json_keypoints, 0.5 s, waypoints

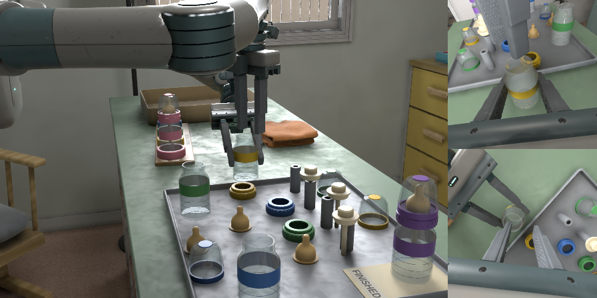R 616 -179 133, 0 0 -100, 46 -89 0, 42. L 609 -163 51, -13 -86 -50, -99 15 0, 55. Base. Camera 260 -1221 442, 26 91 -31, 96 -28 -2
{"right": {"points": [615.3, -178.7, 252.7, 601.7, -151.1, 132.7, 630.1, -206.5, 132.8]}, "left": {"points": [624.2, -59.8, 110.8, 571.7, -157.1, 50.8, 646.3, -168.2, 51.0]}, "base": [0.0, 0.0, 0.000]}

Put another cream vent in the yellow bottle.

{"right": {"points": [668.4, -340.8, 239.9, 643.9, -321.7, 119.8, 692.6, -360.4, 119.9]}, "left": {"points": [623.7, -60.7, 111.2, 574.1, -158.4, 51.1, 643.0, -168.6, 51.2]}, "base": [0.0, 0.0, 0.001]}
